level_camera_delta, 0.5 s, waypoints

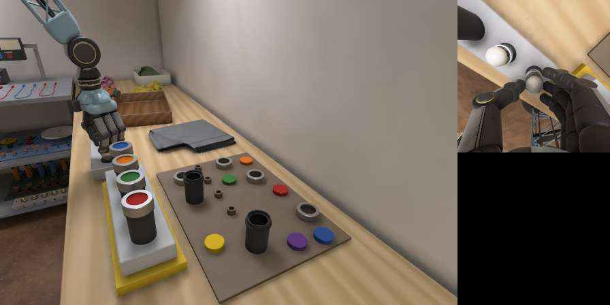R -404 365 761, 0 100 0, 89 0 -46, 32, tips 0 -28 176, 30 25 178, 0 27 179, -30 25 178. Camera 1279, 1 46 89, 100 -2 0

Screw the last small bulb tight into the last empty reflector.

R500500500500595500484t500504498i500499499m500497498r500499499
